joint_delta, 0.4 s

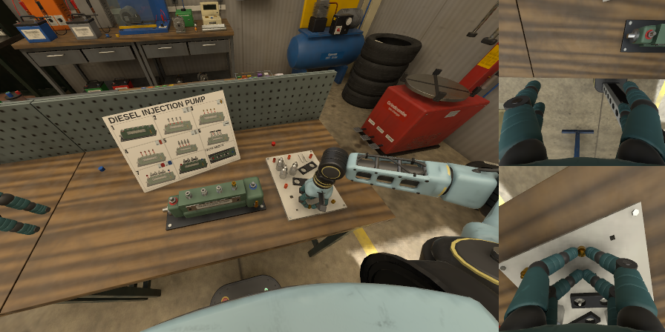R joints 55 78 -81 125 69 -74 -18, 350 -298 28, 0 0 -100, 39 92 0, 8, tips 18 -12 131, 19 12 131, -19 7 129, -19 -5 128. L joints 119 96 -89 124 -75 116 -59, 315 397 306, 0 0 -100, 0 -100 0, 112, tips 19 66 131, 19 -66 131, -19 -66 131, -19 66 131. Torso joints 780. Base. Head -13 52. Camera 125 -16 594, 61 -14 -78, -22 -98 0

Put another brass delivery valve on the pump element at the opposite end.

R545508546545556427519492t500509497i500487494m500493497r500507497 L501501501501500501500500 B500500500
